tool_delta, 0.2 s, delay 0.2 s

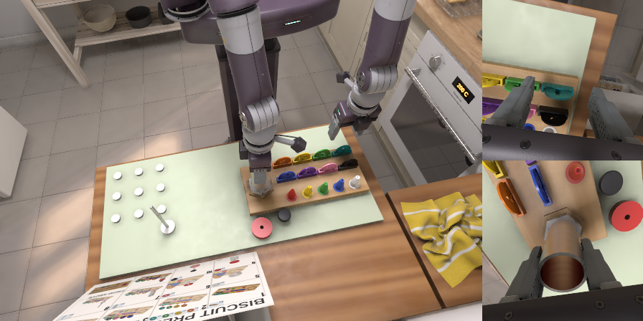R 8 651 372, 0 100 -1, 1 -1 -100, 47. L 251 660 494, -2 99 12, 98 0 18, 69. Base. Camera 776, -5 85 53, 100 6 0

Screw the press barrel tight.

R501499501500499543494 L500500500 B500500500
